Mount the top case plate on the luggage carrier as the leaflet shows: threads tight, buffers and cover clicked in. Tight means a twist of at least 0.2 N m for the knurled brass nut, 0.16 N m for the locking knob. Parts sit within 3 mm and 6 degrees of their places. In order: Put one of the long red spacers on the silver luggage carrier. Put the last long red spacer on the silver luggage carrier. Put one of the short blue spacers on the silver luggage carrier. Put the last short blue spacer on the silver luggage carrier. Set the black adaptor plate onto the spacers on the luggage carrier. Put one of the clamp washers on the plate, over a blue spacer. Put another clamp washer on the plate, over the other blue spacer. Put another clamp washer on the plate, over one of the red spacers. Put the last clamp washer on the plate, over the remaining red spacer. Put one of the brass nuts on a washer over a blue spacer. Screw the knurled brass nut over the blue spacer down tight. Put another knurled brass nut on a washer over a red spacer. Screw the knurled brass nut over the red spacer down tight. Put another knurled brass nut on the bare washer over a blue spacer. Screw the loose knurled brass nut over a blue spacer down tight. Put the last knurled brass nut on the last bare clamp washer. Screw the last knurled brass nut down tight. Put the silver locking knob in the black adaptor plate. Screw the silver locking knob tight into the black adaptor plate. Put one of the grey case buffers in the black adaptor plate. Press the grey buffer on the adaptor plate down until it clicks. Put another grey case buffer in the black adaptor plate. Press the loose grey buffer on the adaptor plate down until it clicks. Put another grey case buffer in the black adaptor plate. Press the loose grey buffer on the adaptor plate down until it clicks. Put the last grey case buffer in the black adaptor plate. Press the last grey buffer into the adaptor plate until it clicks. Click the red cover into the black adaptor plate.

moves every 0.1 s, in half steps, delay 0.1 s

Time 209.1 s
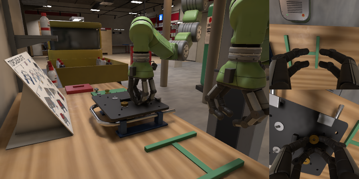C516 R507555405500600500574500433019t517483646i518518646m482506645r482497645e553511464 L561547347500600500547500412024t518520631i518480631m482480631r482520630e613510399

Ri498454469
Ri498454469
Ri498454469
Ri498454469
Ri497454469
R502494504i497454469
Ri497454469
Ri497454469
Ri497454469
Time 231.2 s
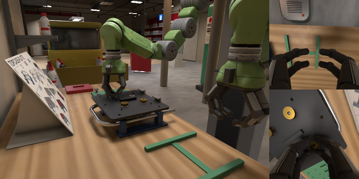C516 R481554421500600500400500509000t519493645i518507645m482506645r482495645e540511467 L561547347500600500547500412024t518520631i518480631m482480631r482520630e613510399

R502496502500446500500t499490501i500510502m500511502r500488502
R502498502500404500500m500506501r500492501
R502500502500382500500t500500501i500501500m500501500r500498500
R502498502500378500500t500502500r500501500
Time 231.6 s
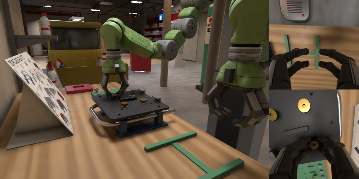C516 R481554421500600500412500453016t518484647i518516647m482516647r482483647e540510467 L561547347500600500547500412024t518520631i518480631m482480631r482520630e613510399

R502500502500378500500
R502498502500378500500r500502500
R502498502500378500500
R502498502500378500500
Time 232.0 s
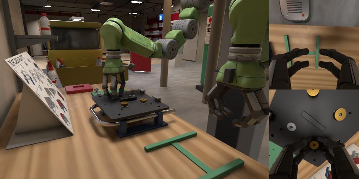C516 R481554421500600500470500405013t518486647i518515647m482515647r482485647e540509468 L561547347500600500547500412024t518520631i518480631m482480631r482520630e613510399

R502498502500378500500
R502500502500378500500
R502498502500376500500
R502498502500378500500
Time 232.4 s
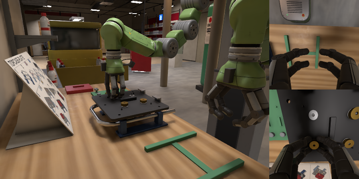C516 R481554421500600500555500416013t518486647i518515647m482515647r482486647e540508468 L561547347500600500547500412024t518520631i518480631m482480631r482520630e613510399

R502498502500378500500
R502498502500378500500
R502500502500378500500
R502500502500378500500
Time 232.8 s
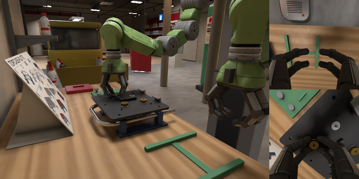C516 R481554421500600500599500490013t518486647i518515647m482515647r482486647e540506468 L561547347500600500547500412024t518520631i518480631m482480631r482520630e613510399

R502498502500378502500
R502498502500378502500
R502498502500376500500
R502498502500376500500
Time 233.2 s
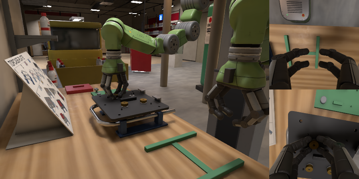C516 R481554421500600500562500578013t518486647i518515647m482515647r482486647e541503468 L561547347500600500547500412024t518520631i518480631m482480631r482520630e613510399

R500498502500378500500
R500498502500378500500
R502498502500378500500
R502498502500378500500
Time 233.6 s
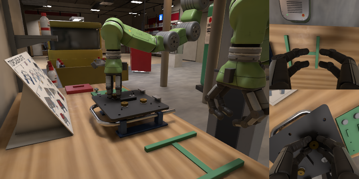C516 R481554421500600500489500599013t518486647i518515647m482515647r482486647e541500469 L561547347500600500547500412024t518520631i518480631m482480631r482520630e613510399

R502498502500378500500
R502498502500386500500
R502500502500428500500
R502500502498472500500
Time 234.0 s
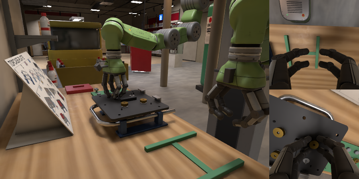C516 R481554421500600500420499560013t518486647i518515647m482515647r482486647e542497469 L561547347500600500547500412024t518520631i518480631m482480631r482520630e613510399

hold
R502498502500500500500
hold
hold
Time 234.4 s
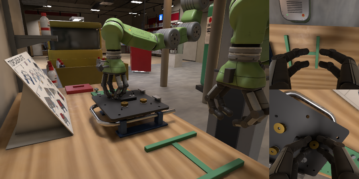C516 R481554421500600500417500555013t518486647i518515647m482515647r482486647e542497469 L561547347500600500547500412024t518520631i518480631m482480631r482520630e613510399

R500498502500504500500t500503500i500497500m500497500r500503500
R500498502500506500500t500505500i500495500m500495500r500505500
R502498502500510500500i500495500m500495500r500505500
R502500502500520500500t500505500i500495500m500495500r500505500
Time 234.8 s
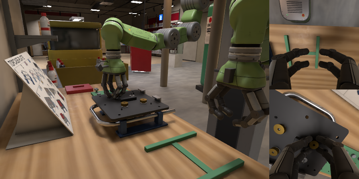C516 R481553421500600500419500559006t518489647i518511647m482511647r482489647e541497469 L561547347500600500547500412024t518520631i518480631m482480631r482520630e613510399

R502500502500558500500t500505500i500495500m500495500r500505500
R502498502500598500500t500505500i500499500m500495500r500505500
R502498502500618500500t500503498i500496498m500496498r500504498
R502500502500622500500t500508495i500489494m500489494r500510494
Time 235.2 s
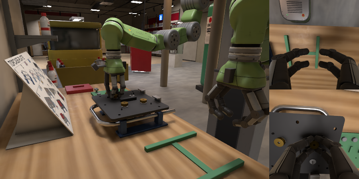C516 R481554421500600500466500594000t518493647i518508647m482508647r482493647e541499469 L561547347500600500547500412024t518520631i518480631m482480631r482520630e613510399

R502500502500622500500t500512493i500482490m500482490r500517490
R502498504500622502500t500512494i500482491m500481490r500517491
R502496502500622502500t500512494r500517491
R502496502500622500500
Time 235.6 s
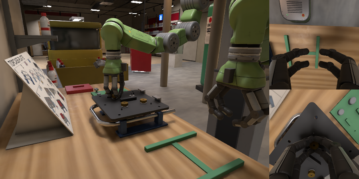C516 R481554421500600500551500586000t519496645i518502644m482506646r482495645e541503469 L561547347500600500547500412024t518520631i518480631m482480631r482520630e613510399

R500496502500622500500
R500496502500622500500
R500496502500622500500
R500496502500624500500
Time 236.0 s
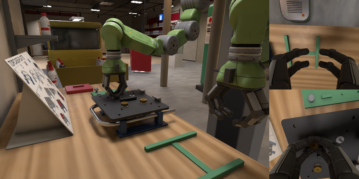C516 R481554421500600500597500525000t519496645i518503644m482506646r482495645e541505468 L561547347500600500547500412024t518520631i518480631m482480631r482520630e613510399

R500496502500622502500
R502496502500622502500
R502496502500622500500
R502496502500622500500i500486492
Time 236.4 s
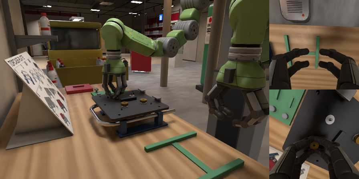C516 R481554421500600500574500433000t519496645i518502644m482504645r482498644e540508468 L561547347500600500547500412024t518520631i518480631m482480631r482520630e613510399

R502496504498622500500
R502498504498622500500
R502496502500624500500
R502496502500624500500
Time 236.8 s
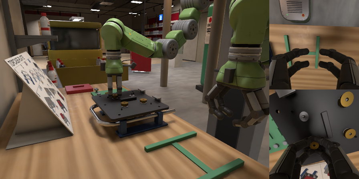C516 R481554421500600500494500400000t519496645i518503644m482504645r482498644e540509468 L561547347500600500547500412024t518520631i518480631m482480631r482520630e613510399

R502496502500622500500
R502496502498622500500
R502496502498622500500r500514493
R502496502500622500500
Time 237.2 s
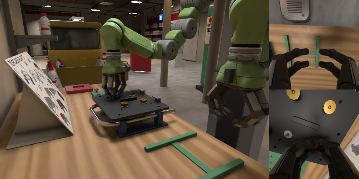C516 R481554421500600500419500441000t519496645i518502644m482504645r482498644e540511468 L561547347500600500547500412024t518520631i518480631m482480631r482520630e613510399

R502496502500622500500
R502496502500614500500
R502498502500574500500r500514492
hold
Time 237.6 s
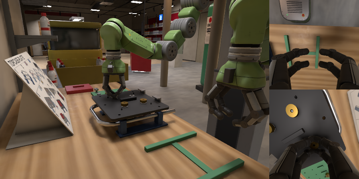C516 R481554421500600500400500509000t519496645i518502644m482504645r482498645e539511467 L561547347500600500547500412024t518520631i518480631m482480631r482520630e613510399

Rt499511495
Rt499507497i500492496m500490495r500509495
Rr500508496
R502496502498498500500t499503498i500497498m500494497r500504498
R502496502498494500500t499495500i500505501m500503500r500495501
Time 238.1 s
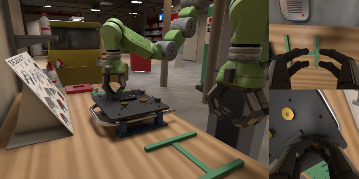C516 R481554421500600500401500513000t519496645i518502644m482504645r482498644e539511467 L561547347500600500547500412024t518520631i518480631m482480631r482520630e613510399

R502496502500492500500t499490501i500511502m500510501r500489502
R502496502500484502500t499489502i500512503m500511502r500487502
R502498502500446502500t500491502i500512503m500511502r500488502
R504500502500404500500t500497501m500505502r500491502
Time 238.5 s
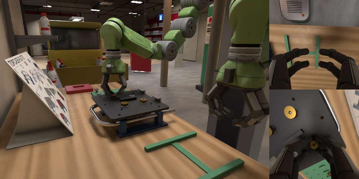C516 R481554421499600500400499495012t518485647i518514647m482514646r482486646e540511468 L561547347500600500547500412024t518520631i518480631m482480631r482520630e613510399

R502500502502382500500t501500500i500502500m500501500r500498500
R502498502500378500500t500502500i500499500m500499500r500501500
R502498502500378500500r500503500
R502500504500378500500r500502500
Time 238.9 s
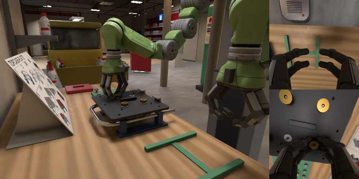C516 R481554421500600500440500420014t518486647i518515647m482515647r482484647e540510468 L561547347500600500547500412024t518520631i518480631m482480631r482520630e613510399

R502498502500376500500
R502498502500376500500
R502498502500378500500
R502500502502378500500
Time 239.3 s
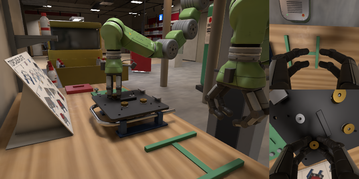C516 R481554421500600499513499401013t518486647i518515647m482515647r482485647e540509468 L561547347500600500547500412024t518520631i518480631m482480631r482520630e613510399

R502500502502378500500
R502498502500376500500
R500498502500376500500
R502498502500378500500
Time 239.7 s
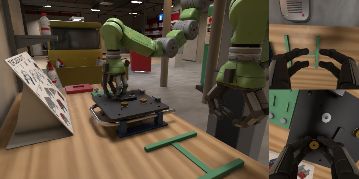C516 R481554421500600500585500448013t518486647i518515647m482515647r482485647e540507468 L561547347500600500547500412024t518520631i518480631m482480631r482520630e613510399

R502498500500378500500
R502498502500378500500
R502498502500378500500
R502498502498378500500
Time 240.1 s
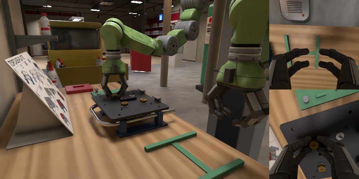C516 R481554421500600500590500543013t518486647i518515647m482515647r482485647e541504468 L561547347500600500547500412024t518520631i518480631m482480631r482520630e613510399

R502500502498378500500
R500498502500378502500
R502498502500378502500
R502498502500376500500
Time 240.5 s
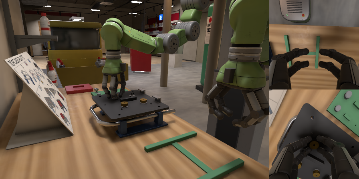C516 R481554421500600500534500594013t518486647i518515647m482515647r482485647e541503468 L561547347500600500547500412024t518520631i518480631m482480631r482520630e613510399

R502498502500378500500
R502498502500378500500
R502500502500378500500
R500498502500386500500
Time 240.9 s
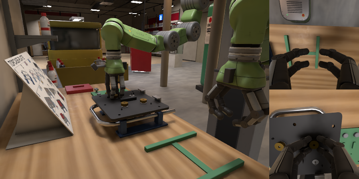C516 R481554421500600500439500579013t518486647i518515647m482515647r482485647e541499469 L561547347500600500547500412024t518520631i518480631m482480631r482520630e613510399

R502498502500426500500
hold
hold
R502498502500500500500
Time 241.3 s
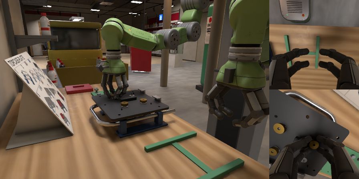C516 R481554421500600500417500555013t518486647i518515647m482515647r482485647e542498469 L561547347500600500547500412024t518520631i518480631m482480631r482520630e613510399

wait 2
R502500502498504500500t500504500i500496500m500497500r500503500
R502500502498506500500t500506500i500494500m500495500r500506500
R502498502500510500500t500506500i500494500m500495500
R500498502500520500500t500506500i500494500m500495500r500506500
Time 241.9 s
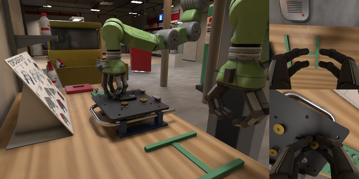C516 R481554421500600500418500558005t518490647i518511647m482512647r482489647e542498469 L561547347500600500547500412024t518520631i518480631m482480631r482520630e613510399

R500498502500558500500t500500499i500498499m500495500r500506500
R502498502500598500500m500494500
R502498502500618500500t500505498i500494498m500495498r500505498
R502498502500622500500t500512496i500486495m500489494r500511494
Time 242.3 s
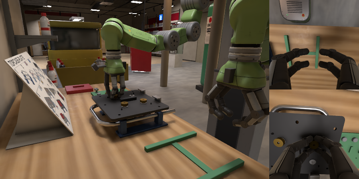C516 R481554421500600500456500590002t518490647i518508647m482508648r482494647e541499469 L561547347500600500547500412024t518520631i518480631m482480631r482520630e613510399

R500500502500622500500t500517493i500480490m500482489r500518489
R502498502500622500500t500515493i500480490m500481490r500518490
R502496502500622502500
R502498500500622500500
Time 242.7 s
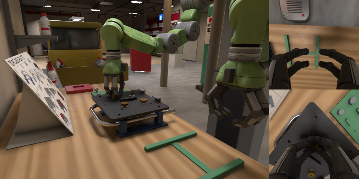C516 R481554421500600500552500586000t519496646i518503646m482506646r482496646e541503469 L561547347500600500547500412024t518520631i518480631m482480631r482520630e613510399

R500498502500622500500
R500498502500622500500
R500498502500622500500
R502498502500622500500t499512494
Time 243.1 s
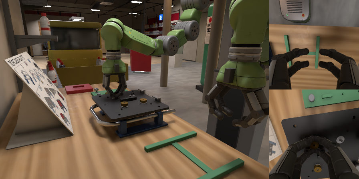C516 R481554421500600500599500515000t519497646i518504646m482504645r482498645e541506468 L561547347500600500547500412024t518520631i518480631m482480631r482520630e613510399

R502498502500622500500
R502498502500622500500
R502498504500622500500i500482490r500516491
R502498502500624500500
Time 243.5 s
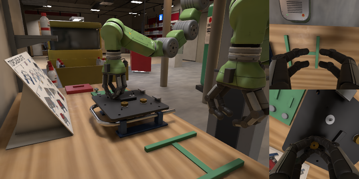C516 R481554421500600500581500441000t519497646i518504646m482504645r482498645e540507468 L561547347500600500547500412024t518520631i518480631m482480631r482520630e613510399

R502498502500624500500t499513493
R502498502498622500500
R502498502498622500500
R502498502500622500500
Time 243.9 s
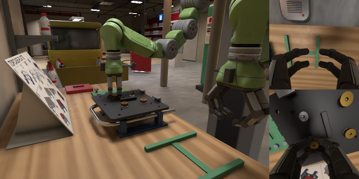C516 R481554421500600500505500400000t519496646i518504646m482504645r482498645e540509468 L561547347500600500547500412024t518520631i518480631m482480631r482520630e613510399

R502498502500622500500
R502498502500622500500
R502498502500622500500
R502498502500622500500m500483491
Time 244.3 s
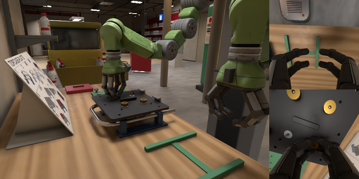C516 R481554421500600500419500441000t519496646i518504646m482504645r482498645e540511467 L561547347500600500547500412024t518520631i518480631m482480631r482520630e613510399

R502498502500622500500
R502498502500616502500
R502498502500574502500
R502496502500528500500
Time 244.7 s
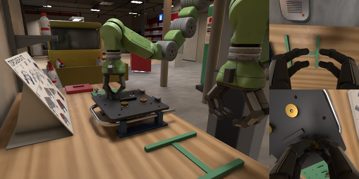C516 R481554421500600500401500512000t519496646i518504646m482504645r482498645e540512467 L561547347500600500547500412024t518520631i518480631m482480631r482520630e613510399

Rt499511495i500485492m500486493r500512494
Rt499509496i500488494m500489494r500509495
R502498502
R502498502500496500500t499504497i500493496m500494497r500505497
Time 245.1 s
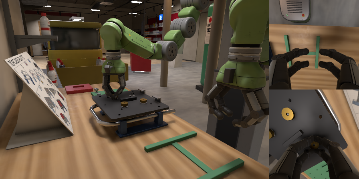C516 R481554421500600500401500514000t519496646i518504646m482504645r482498645e539511467 L561547347500600500547500412024t518520631i518480631m482480631r482520630e613510399

R502498502500494500500t499496499i500503499m500503500r500495500
R502498502500492500500t499490501i500510501m500510502r500489502
R502496502500484500500t499489502i500511502m500511502r500488502
R502496502500446502500t499490501i500511502m500511502r500488502
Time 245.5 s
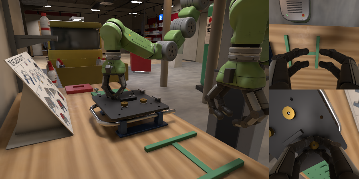C516 R481554421500600500400500509001t519491646i518508645m482508645r482492645e539511467 L561547347500600500547500412024t518520631i518480631m482480631r482520630e613510399

R502498502500404500500i500508501r500492501
R502500502500382500500t500499500i500502500m500501500r500498501
R502500502500378500500t500502500i500499500r500501500
R502500502500376500500
